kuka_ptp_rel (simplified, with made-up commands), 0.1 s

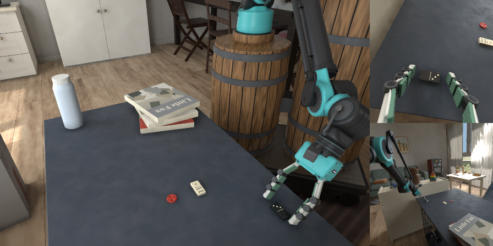R joints -112 78 133 -36 76 -109, 19 838 41, 44 43 -79, 71 -71 0, 73. Camera 89 1315 545, 29 -80 -53, -94 -33 -3

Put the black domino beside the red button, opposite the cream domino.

PTP_REL {A1 -0.05, A2 0.08, A3 -0.09, A4 -0.01, A5 0.03, A6 0.04}
